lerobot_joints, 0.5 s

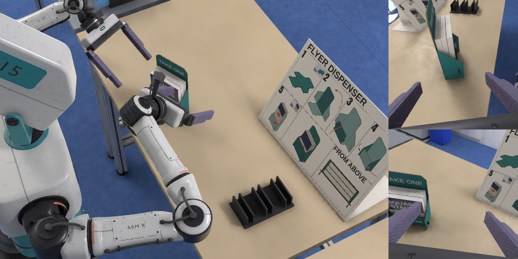R joints 89 18 -76 116 -132 83 67, 501 69 194, 68 38 -63, 49 -87 0, 128. L joints -15 64 29 112 -70 76 -50, 420 328 101, 39 -68 -62, -87 -50 0, 128. Torso joints 317. Base. Camera 99 -971 1573, 22 55 -80, 92 -39 -1
{"right_j1.pos": 88.8, "right_j2.pos": 18.2, "right_j3.pos": -76.0, "right_j4.pos": 116.5, "right_j5.pos": -132.0, "right_j6.pos": 82.9, "right_j7.pos": 67.0, "right_grip.pos": 100, "left_j1.pos": -15.0, "left_j2.pos": 64.4, "left_j3.pos": 29.3, "left_j4.pos": 111.6, "left_j5.pos": -70.1, "left_j6.pos": 75.7, "left_j7.pos": -49.6, "left_grip.pos": 100, "t1.pos": 316.7, "forward.pos": 0.0, "left.pos": 0.0, "turn_left.pos": 0.0}

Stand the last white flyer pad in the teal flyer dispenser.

{"done": true}
